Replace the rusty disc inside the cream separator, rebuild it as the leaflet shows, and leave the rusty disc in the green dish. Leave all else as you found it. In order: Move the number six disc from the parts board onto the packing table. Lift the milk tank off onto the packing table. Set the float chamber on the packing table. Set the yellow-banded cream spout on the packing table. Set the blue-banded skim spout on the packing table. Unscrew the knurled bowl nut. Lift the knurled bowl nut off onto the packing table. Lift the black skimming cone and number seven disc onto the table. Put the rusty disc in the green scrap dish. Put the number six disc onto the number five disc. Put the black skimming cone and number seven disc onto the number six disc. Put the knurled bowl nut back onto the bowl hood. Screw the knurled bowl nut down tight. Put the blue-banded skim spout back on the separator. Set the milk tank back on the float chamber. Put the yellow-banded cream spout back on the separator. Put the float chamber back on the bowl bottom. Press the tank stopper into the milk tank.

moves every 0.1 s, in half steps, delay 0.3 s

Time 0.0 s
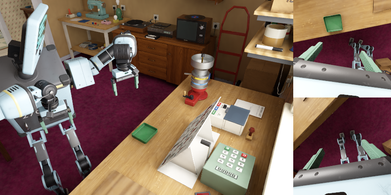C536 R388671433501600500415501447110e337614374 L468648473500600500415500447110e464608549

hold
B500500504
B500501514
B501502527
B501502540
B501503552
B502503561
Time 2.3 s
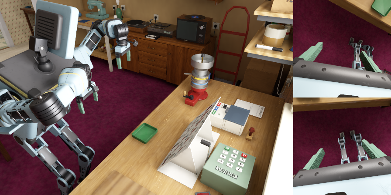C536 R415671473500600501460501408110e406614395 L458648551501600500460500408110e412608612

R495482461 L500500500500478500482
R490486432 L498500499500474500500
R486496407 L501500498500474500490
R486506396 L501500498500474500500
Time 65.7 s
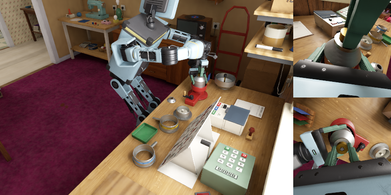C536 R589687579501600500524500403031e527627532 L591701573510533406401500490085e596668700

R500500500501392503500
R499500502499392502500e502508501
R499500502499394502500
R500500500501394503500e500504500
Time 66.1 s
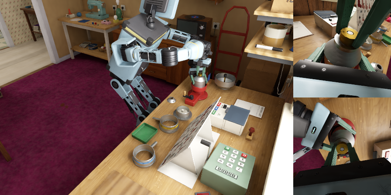C536 R589687579501600500587499450031e527629532 L591701573510533406401500490085e596668700

R500500500501392503500
R497500501501392503500
R497500501501392503500e502506501
R498500499501392503500
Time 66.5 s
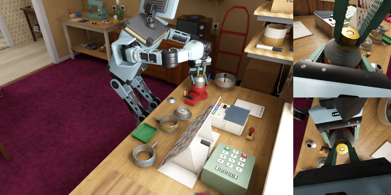C536 R589687580501600500596499527031e528631532 L591701573510533406401500490085e596668700

R497500501499394502500
R500500500499394502500e503500503
R500500500499400502500
R498500499499436502500
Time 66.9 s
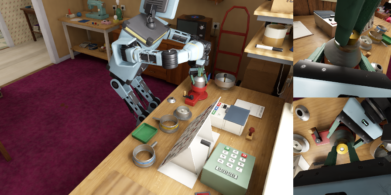C536 R589686580501600500546499589031e528633531 L591701573510533406401500490085e596669700

hold
hold
hold
R500500500499500502514
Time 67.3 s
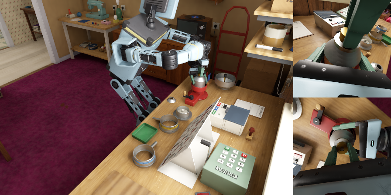C536 R589686580501600500482500598031e528634531 L591701573510533406401500490085e596669700

hold
hold
hold
R500502500499526502500
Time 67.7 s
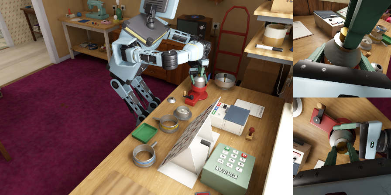C536 R589686580501600500480500598038e528634531 L591701573510533406401500490085e596668700

R500502500500568500500
R500500500500596500500e498492499
R501500498500606500500
R501500498498606499500
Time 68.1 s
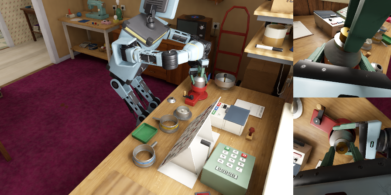C536 R589686580500600500487500599045e528634532 L591701573510533406401500490085e596668700

R501500498498606499500e501490503
R501500498500608500500
R502500501500608500500
R500502500500606500500e501490503
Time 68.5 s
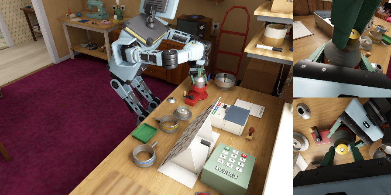C536 R589687580500600500559500581045e528633531 L591701573510533406401500490085e596669700

R500500500500606500500
R501500498500608500500
R501500498500608500500e501490503
R500500500498606499500
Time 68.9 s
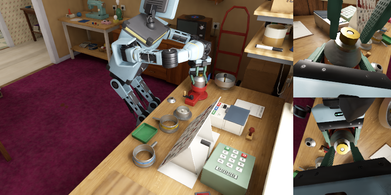C536 R589687580500600500599500514045e528631532 L591701573510533406401500490085e596669700

R500500500498606499500
R502502501500608500500e499490502
R503500499500608500500
R501500498500606500500
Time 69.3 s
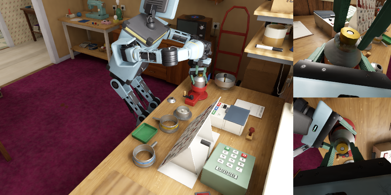C536 R589686580500600500578500438045e528629532 L591701573510533406401500490085e596669700

R500502500500606500500e498492499
R501500498500608500500
R501500498500608500500e498484504
R501502498500606500500
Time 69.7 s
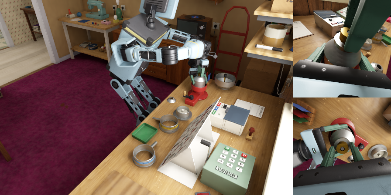C536 R589686580500600500509500400045e528627532 L591701573510533406401500490085e596668700

R500500500498606499500
R500500500498606499500e498486504
R500500500500608500500
R500500500500608500500e497484503
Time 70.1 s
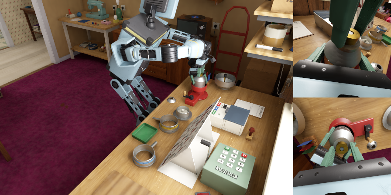C536 R589686580500600500435500424045e527624533 L591701573510533406401500490085e596668700

R503500499500606500500
R502500501500582500500
R500500500500540500500
hold
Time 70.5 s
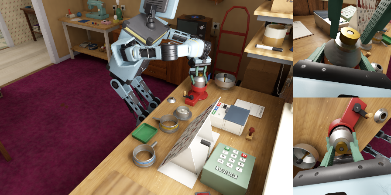C536 R589687580500600500400500495045e527622534 L591701573510533406401500490085e596668700

hold
R501502498500500500475
hold
hold
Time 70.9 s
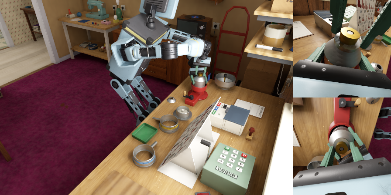C536 R589686580500600500405500532045e527620534 L591701573510533406401500490085e596668700

hold
R500500500500476500500
R500500500500432500500e500502500
R500500500500402500500
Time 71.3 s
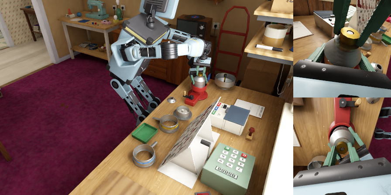C536 R589686580500600500405500532033e527621534 L591701573510533406401500490085e596668700

R500500500500394500500
R500500500502394501500e503514497
R500502500502394501500
R500502500502392501500
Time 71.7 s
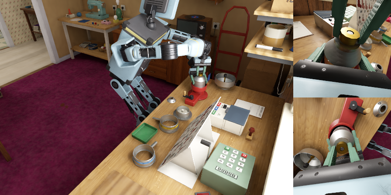C536 R589686580500600500401500490033e527622534 L591701573510533406401500490085e596669700

R500502500502392501500e501508498
R500502500502394501500
R499502502500394500500
R500500500502392501500
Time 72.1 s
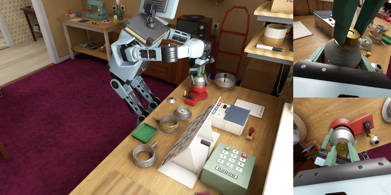C536 R589686580500600500438500421033e527625533 L591701573510533406401500490085e596669700

R500500500501392503500e501512498
R500500500501392503500
R499502502502392501500e499506497
R497502501502394501500
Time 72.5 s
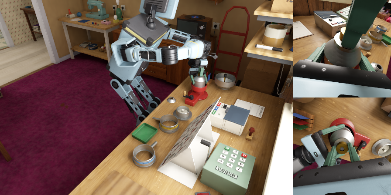C536 R589686580501600500514500401033e527627532 L591701573510533406401500490085e596669700

R500502500501394503500
R500502500501392503500e502508501
R497502501501392503500
R497502501501394503500
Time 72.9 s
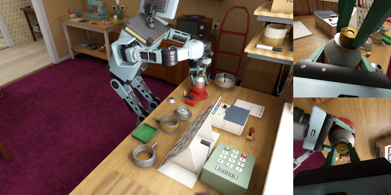C536 R589686580501600500581499441033e528629532 L591701573510533406401500490085e596669700

R500502500501394503500e502508501
R500502500501392503500
R499502502499392502500
R498502499499392502500e502506501
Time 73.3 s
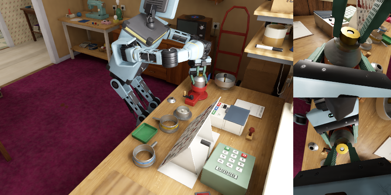C536 R589686580501600500598499518033e528631532 L591701573510533406401500490085e596669700

R498502499499392502500
R500502500501394503500e498500499
R500502500499394502500
R500502500500416500500
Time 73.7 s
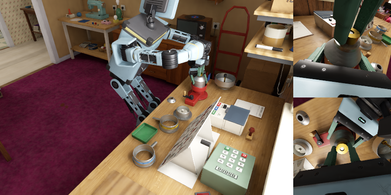C536 R589686580501600500555500583033e528633531 L591701573510533406401500490085e596669700

R500502500500458500500
hold
hold
R500502500500500500512
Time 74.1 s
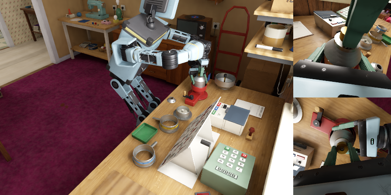C536 R589686580501600500485500599033e528633531 L591701573510533406401500490085e596669700

hold
hold
hold
R500500500500508500500
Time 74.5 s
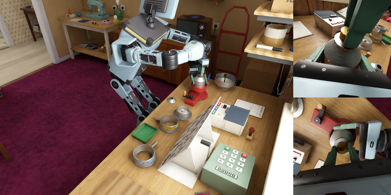C536 R589686580500600500480500598034e528634531 L591701573510533406401500490085e596669700

R500500500500546500500
R501500498500586500500e498492499
R501500498500604500500
R501498498500606500500
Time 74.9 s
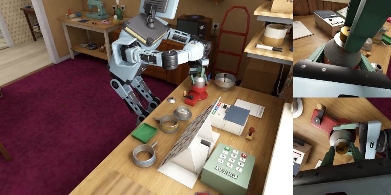C536 R589686580500600500482500598045e528634531 L591701573510533406401500490085e596668700

R502500501500606500500e501492503
R502502501498606499500
R500500500498608499500
R501500498500608500500e501490503
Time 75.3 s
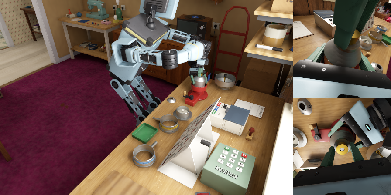C536 R589686580500600500551500586045e528633531 L591701573510533406401500490085e596669700

R501500498500606500500
R500500500500606500500
R500502500500608500500e501490503
R501500498500608500500
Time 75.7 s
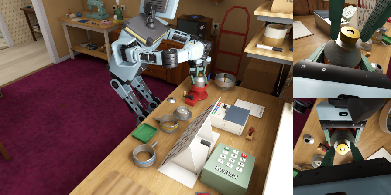C536 R589686580500600500597500523045e528631532 L591701573510533406401500490085e596668700

R502500501500606500500
R500502500500606500500e501490503
R501502498498608499500
R501498498498608499500
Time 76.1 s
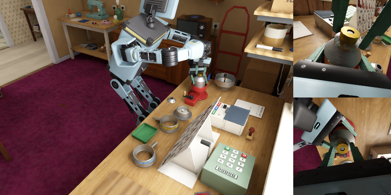C536 R589686580500600500584500446045e528629532 L591701573510533406401500490085e596668700

R500500500500606500500e500492500
R500500500500606500500
R503500499500608500500e498486504
R501502498500608500500
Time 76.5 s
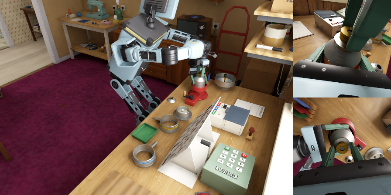C536 R589686580500600500519500402045e528627532 L591701573510533406401500490085e596669700

R500500500501606498500
R500500500500606500500e498484504
R501500498500608500500
R503500499498608499500
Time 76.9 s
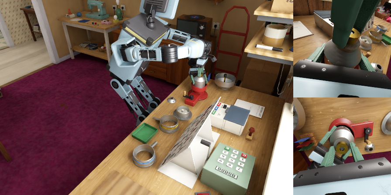C536 R589686580500600500442500418045e527625533 L591701573510533406401500490085e596668700

R501502498498606499500e501486507
R500500500500598500500
R500500500500562500500
R500500500500524500500
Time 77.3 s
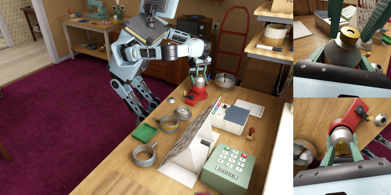C536 R589686580500600500401500485045e527622533 L591701573510533406401500490085e596668700

hold
R500500500500498500475
hold
hold
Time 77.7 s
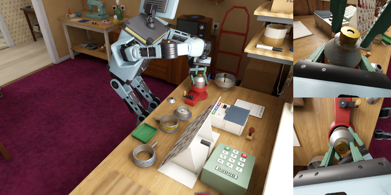C536 R589686580500600500405500532045e527620534 L591701573510533406401500490085e596668700

R500502500
R500502500500492500500
R500502500500456500500
R500502500502416501500e500510496
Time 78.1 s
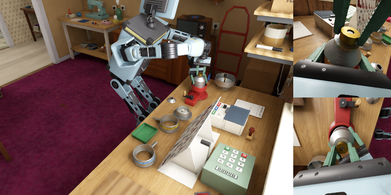C536 R589686580500600500405500532033e527620534 L591701573510533406401500490085e596669700

R500502500502396501500
R500502500502392501500e500510496
R500502500502394501500
R500502500502394501500
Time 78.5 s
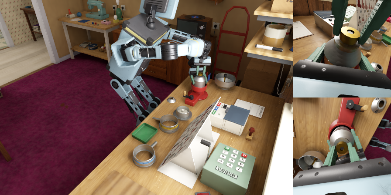C536 R589686580500600500400500500033e527622534 L591701573510533406401500490085e596668700

R500502500502392501500e500514496
R500502500500392500500
R500502500500394500500
R500502500502392501500e502510496
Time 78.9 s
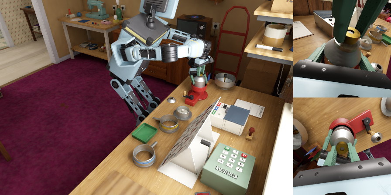C536 R589686580500600500430500428033e527624533 L591701573510533406401500490085e596668700

R500502500501392503500
R500502500499394502500
R500502500502394501500e501508498
R500502500502392501500
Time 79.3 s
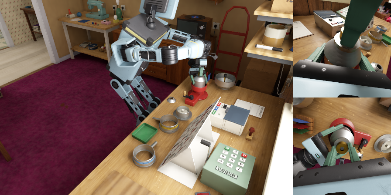C536 R589686579501600500504500400033e527627532 L591701573510533406401500490085e596668700

R499502502502392501500
R499502502501392503500e502508501
R499502502501392503500
R499502502501394503500
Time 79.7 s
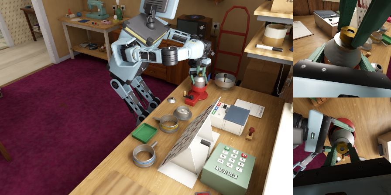C536 R589686579501600500575499434033e528629532 L591701573510533406401500490085e596668700

R500502500501394503500e499510497
R498502499501392503500
R497502501501392503500e502506501
R499502502501392503500
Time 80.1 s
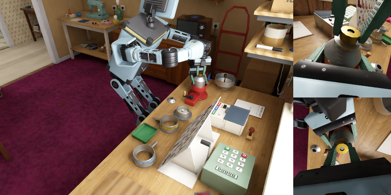C536 R589686580501600500600499508033e528631532 L591701573510533406401500490085e596668700

R499502502501392503500
R500502500499394502500e500504500
R500502500499394502500
R500502500499400502500
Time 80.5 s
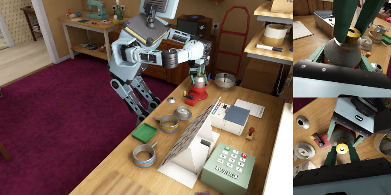C536 R589686580501600500563499577033e528632531 L591701573510533406401500490085e596669700

R500502500499436502500
hold
R500502500500496500500
hold
